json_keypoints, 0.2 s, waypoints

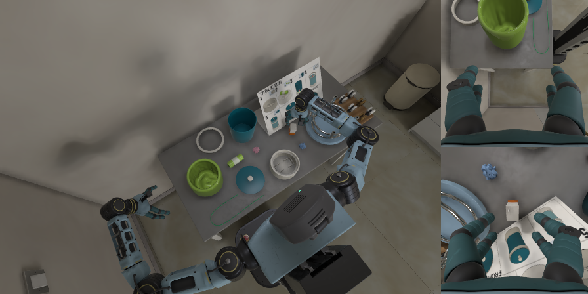R 480 -427 144, 0 0 -100, 59 80 0, 62, tips 19 -39 131, 19 39 131, -19 39 131, -19 -39 131. L 443 390 292, 0 -50 -87, -100 0 0, 112, tips 19 66 131, 19 -66 131, -19 -66 131, -19 66 131. Base. Camera 91 176 1313, 38 -14 -91, -52 -85 -9
{"right": {"points": [479.5, -426.4, 264.1, 455.4, -459.5, 144.1, 504.1, -393.7, 144.1], "thumb": [18.6, -39.1, 131.2], "index": [18.6, 39.0, 131.3], "middle": [-18.6, 39.0, 131.3], "ring": [-18.6, -38.9, 131.3]}, "left": {"points": [443.2, 450.5, 395.9, 377.3, 390.4, 292.1, 509.0, 390.6, 291.8], "thumb": [18.6, 66.1, 131.1], "index": [18.6, -66.0, 131.1], "middle": [-18.6, -66.0, 131.1], "ring": [-18.6, 66.1, 131.0]}, "base": [0.0, 0.0, 0.000]}

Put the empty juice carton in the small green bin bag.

{"right": {"points": [479.9, -426.9, 242.0, 455.7, -460.1, 122.1, 504.4, -394.4, 122.0], "thumb": [18.6, -39.3, 131.2], "index": [18.6, 39.0, 131.4], "middle": [-18.6, 39.0, 131.4], "ring": [-18.6, -39.0, 131.4]}, "left": {"points": [443.7, 450.1, 373.9, 377.6, 389.9, 270.2, 509.3, 390.1, 269.8], "middle": [-18.6, -66.1, 131.0]}, "base": [0.0, 0.1, 0.000]}
